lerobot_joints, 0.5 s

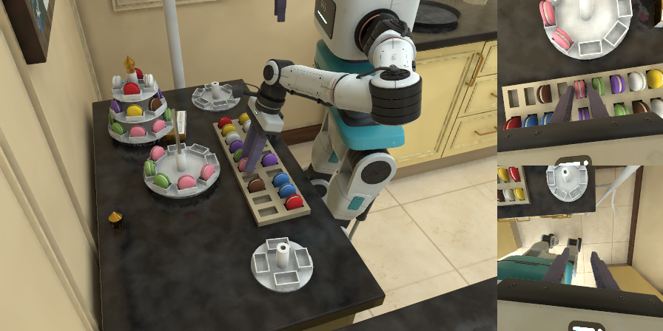R joints 134 52 -88 134 -46 96 -95, 240 -180 249, 0 0 -100, 0 -100 0, 50. L joints 111 73 -122 134 -112 73 77, 396 305 34, 30 7 -95, 21 -98 0, 31. Torso joints 392. Base. Camera 472 1120 707, -7 -76 -64, -99 10 -1
{"right_j1.pos": 133.6, "right_j2.pos": 52.2, "right_j3.pos": -88.3, "right_j4.pos": 133.9, "right_j5.pos": -45.5, "right_j6.pos": 96.5, "right_j7.pos": -95.2, "right_grip.pos": 39, "left_j1.pos": 111.4, "left_j2.pos": 72.5, "left_j3.pos": -122.2, "left_j4.pos": 134.3, "left_j5.pos": -111.9, "left_j6.pos": 72.6, "left_j7.pos": 77.2, "left_grip.pos": 24, "t1.pos": 392.3, "forward.pos": 0.0, "left.pos": 0.0, "turn_left.pos": 0.0}

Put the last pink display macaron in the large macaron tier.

{"right_j1.pos": 133.6, "right_j2.pos": 52.2, "right_j3.pos": -88.3, "right_j4.pos": 133.8, "right_j5.pos": -45.5, "right_j6.pos": 96.5, "right_j7.pos": -95.2, "right_grip.pos": 39, "left_j1.pos": 111.5, "left_j2.pos": 72.7, "left_j3.pos": -122.2, "left_j4.pos": 134.5, "left_j5.pos": -111.9, "left_j6.pos": 72.7, "left_j7.pos": 77.2, "left_grip.pos": 12, "t1.pos": 392.2, "forward.pos": 0.0, "left.pos": 0.0, "turn_left.pos": 0.0}
